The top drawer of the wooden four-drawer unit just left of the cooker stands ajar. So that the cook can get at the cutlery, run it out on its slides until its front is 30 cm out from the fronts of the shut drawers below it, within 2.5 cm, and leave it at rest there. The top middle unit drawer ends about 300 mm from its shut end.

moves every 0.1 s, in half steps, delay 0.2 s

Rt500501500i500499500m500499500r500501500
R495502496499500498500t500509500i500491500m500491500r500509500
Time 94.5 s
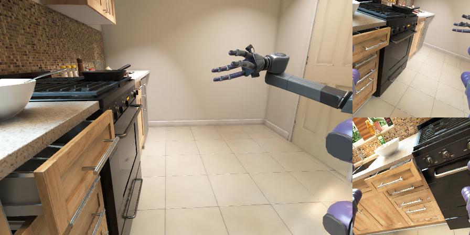C517 R550511451403507477482542589152t522413676i522587676m478587676r478413676e680543391 L539513273460507591589480541151t522588676i522412676m478412676r478588676e655552250

R486506487495502496500t500512500i500488500m500488500r500512500
R473512472490502492500t500511500i500489500m500489500r500511500
R459518458484504487500t500508499i500490499m500490499r500510499
R444522444480506482500t500505500i500489500m500489500r500511500
R434528433476506480500t500505500i500489500m500489500r500511500
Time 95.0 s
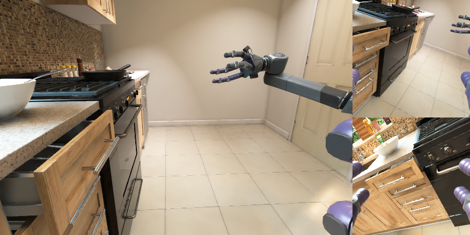C517 R545513446403510478485548587130t522425676i522574676m478574676r478426676e680542390 L539513273460507591589480541151t522588676i522412676m478412676r478588676e655552250

R430528427474506477500t500506500i500488500m500488500r500512500
R430528427474508477500t500508500i500489500m500489500r500511500e484504533
R430526427474508477500t500508500i500489500m500489500r500511500e468512532
R429526425472506478500t500508500i500488500m500488500r500512500e454516532
R429526425472506478500t500509500i500488500m500488500r500512500e442520528
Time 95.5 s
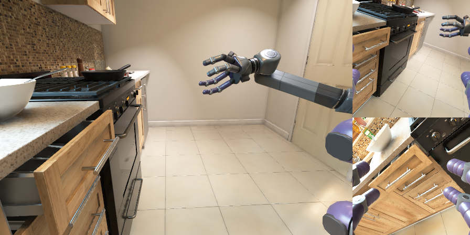C517 R527521427405525481503568573103t522436676i522557676m478557676r478443676e679542396 L539513274460507591589480541151t522588676i522412676m478412676r478588676e655552250

R430528427474506477500t500509500i500488500m500488500r500512500e430524519
R428528428474506477500t500509500i500488500m500488500r500512500e419526510
R428526428474508477500t500509500i500488500m500488500r500512500e411526498
R428528428473508475500t500512500i500488500m500488500r500512500e407524489
R428530428473506475500t500512500i500495500m500495500r500505500e404520481
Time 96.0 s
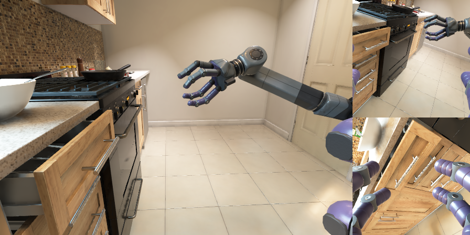C517 R507529407411539478523582553071t522449676i522540676m478540676r478460676e662548401 L539512273459507591589480541151t522588676i522412676m478412676r478588676e655552250

R428532431474506477500t500512500i500495500m500495500r500505500e405514476
R426532432474506477500t500512500e409510471
R427534434472506478500t500507499i500486497m500486497r500514497e410504465
R427536436472508478500t500503500i500499500m500499500r500501500e415498462
R429538440475508478500t500501500e421494463
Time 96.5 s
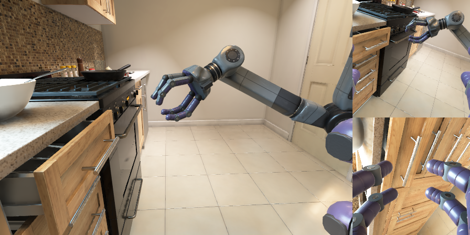C517 R487539387419552472544585529043t522468676i522530676m478530676r478470676e637553395 L539513273459507591589480541151t522588676i522412676m478412676r478588676e655552250

R435540448479506480500e428490467
R444538461481504484500t500501500e442490472
R455532470484504487500
R469522480489504491500
R480514489494502495500
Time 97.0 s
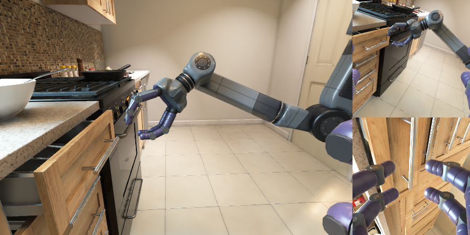C517 R469550373428559464561579508040t522470676i522529676m478529676r478471676e616551386 L539513273459507591589480541151t522588676i522412676m478412676r478588676e655552250

R492508496496502498500
R497502499
R500500500500500500500
R500500500
Rt500501500i500499500m500499500r500501500
R497504499t500505500i500495500m500495500r500504500
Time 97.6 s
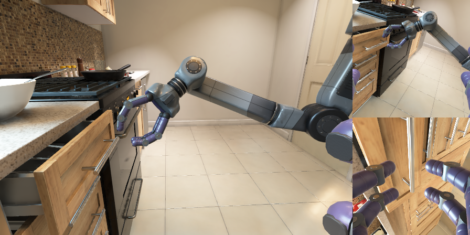C517 R465553370430560462564577503040t522470676i522529676m478529676r478471676e611550384 L539513273460507591589480541151t522588676i522412676m478412676r478588676e655552250

R489510495
R476520490t500503499i500494498m500494498r500506498
R463530485t500510497i500485495m500485495r500516495
R457538481t500501500i500500501m500501500r500501500e474490487
R459536480t500498501i500503502m500503502e473490482
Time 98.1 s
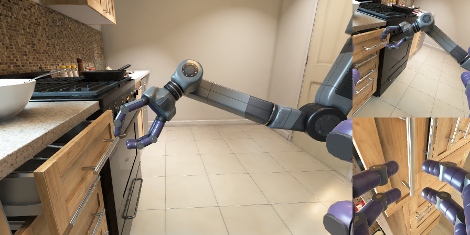C517 R460557368430560462564577503025t522477675i522521674m478521674r478479674e608549384 L539512273460507591589480541151t522588676i522412676m478412676r478588676e655552250

R465532481t500501502i500500503m500501503r500499503
R473524485t500503501m500497501
R480516489t500504500i500495500m500495500
R488510494t500505500i500494500m500494500r500506500
R495506496t500505500i500494500m500495500r500506500
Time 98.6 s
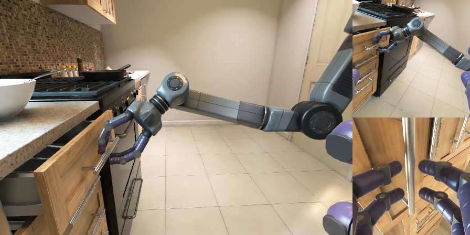C517 R451565364430560462564577503020t522480676i522519676m478519676r478481676e602547381 L539513273460507591589480541151t522588676i522412676m478412676r478588676e655552250

Rt500505500i500494500m500495500r500506500
Rt500505500i500494500m500495500r500506500
Rt500505500i500494499m500495500r500501499
Rt500505500i500494499m500499499r500500499
Rt500505500m500500499
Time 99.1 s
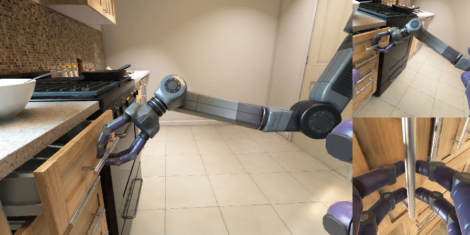C517 R450566363430560462564577503005t522487676i522511676m478514677r478486677e601546381 L539513273460507591589480541151t522588676i522412676m478412676r478588676e655552250

Rt500503500i500499500m500498499r500502499
Rt500507496i500489495m500486495r500514495
Rt500502498i500495498m500493498r500507498
Rm500494498
R503498501
R508498502
R513498501
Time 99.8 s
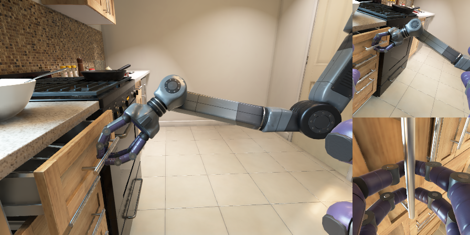C517 R450566363430560463564577503000t522491676i522507676m478512676r478486676e601546381 L539513273460507591589480541151t522588676i522412676m478412676r478588676e655552250

R523498501499500498500
R538498503t500508496i500489494m500487494r500516493
R556498503501498497500t500519490i500474485m500472485r500532483e545516495
R571498504t500528483i500462473m500460474r500545471
R583498504499500496500i500463475r500544473
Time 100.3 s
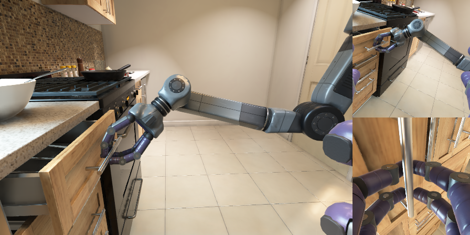C517 R455566363430561463565576503000t522490676i522506675m478511676r478484677e605548381 L538513273460507591589480541151t522588676i522412676m478412676r478588676e655552250

R588498505499500496500r500543473e574518498
R591498505499498496500m500461475e575516496
R591498505499498496500r500542474e578512500
R588498505499500496500e576508501
R583498504499500496500e572504502
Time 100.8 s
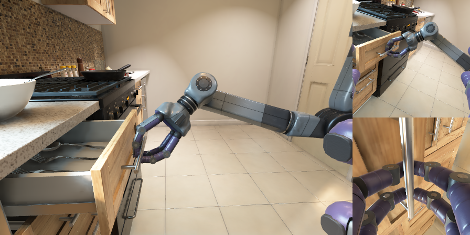C517 R476566364432563463567574503000t522492674i522504674m478510675r478486676e624553380 L539513273460507591589480541151t522588676i522412676m478412676r478588676e655552250

R573498503499498496500e563500500
R563498503e553498500
R551498504t500526485e544498501
R541498503498500497500e534498501
R530498501e523496498
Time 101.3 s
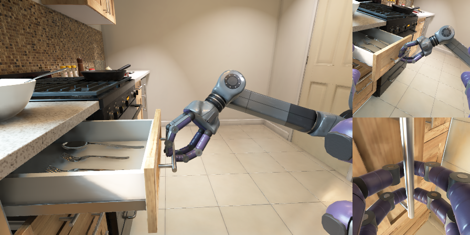C517 R499566366434565463569572504000t522492674i522504674m478510675r478486676e645554380 L539513273460507591589480541151t522588676i522412676m478412676r478588676e655552250

R520500501
R510500500
hold
hold
R503498501t500519490i500473484m500471484r500531484
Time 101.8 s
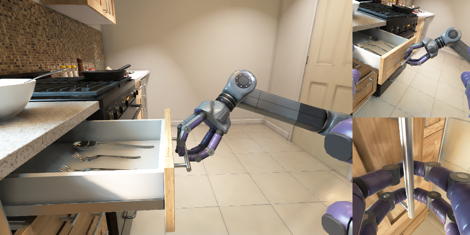C517 R504566366434566463570571503000t522492674i522504674m478510675r478487676e649553379 L539513273460507591589480541151t522588676i522412676m478412676r478588676e655552250

R504496502t500506497i500492496m500491496r500510496
R506496501t500499500i500501500m500501500r500499500
R507494503
R509490506t500499500i500501500m500501500r500499500
R513486508t500501499i500499499m500499499r500501499
R522476514t500495499i500507499m500505499r500496499
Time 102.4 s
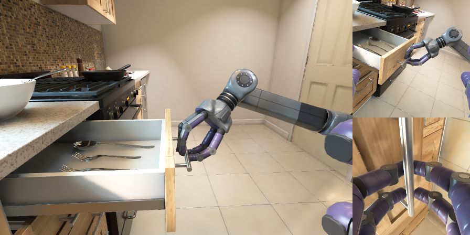C517 R506565366435566463570571503000t522489675i522506675m478512676r478484677e650553380 L539513273460507591589480541151t522588676i522412676m478412676r478588676e655552250

R534464520t500497499i500507499m500504500r500497499
R543454524t500488499i500515499m500512501r500489500e523496506
R544456525t500481501i500522501m500518501r500483500e523496506
R538464523t500476501i500526501m500525501r500477500e518496509
R529470517t500481501i500520501m500522500r500481500e513496508
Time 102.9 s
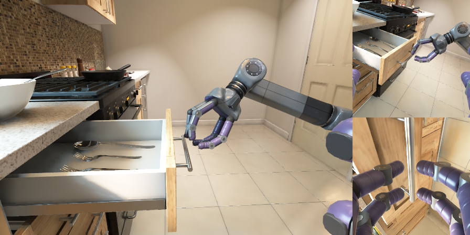C517 R514556371434566463570571503023t522478675i522520675m478520676r478477676e654552381 L539512274460507591589480541151t522588676i522412676m478412676r478588676e655552250

R520478511t500489500i500512500e508498504
R511488509e502498503
R505494504e499500503
Re498500501
hold
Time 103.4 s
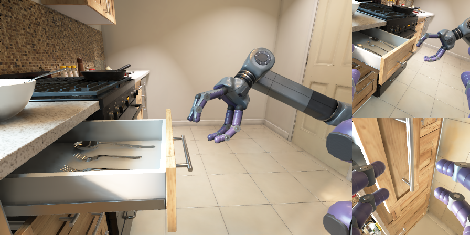C517 R520550375435566463570571503069t522456676i522544676m478544676r478456676e658551383 L539512273460507591589480541151t522588676i522412676m478412676r478588676e655552250

hold
hold
hold
hold
hold
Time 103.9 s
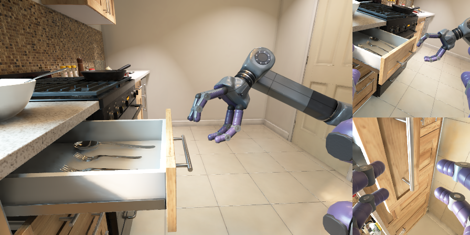C517 R520550375435566463570571503070t522456676i522544676m478545676r478456676e658551383 L539513273460507591589480541151t522588676i522412676m478412676r478588676e655552250

hold
hold
hold
hold
hold
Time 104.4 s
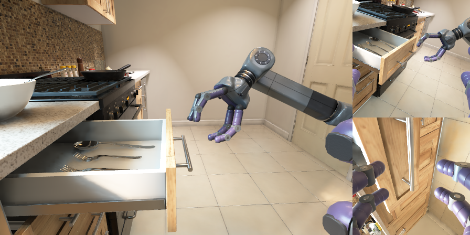C517 R520550375435566463570571503070t522456676i522544676m478545676r478456676e658551383 L539513273460507591589480541151t522588676i522412676m478412676r478588676e655552250

done
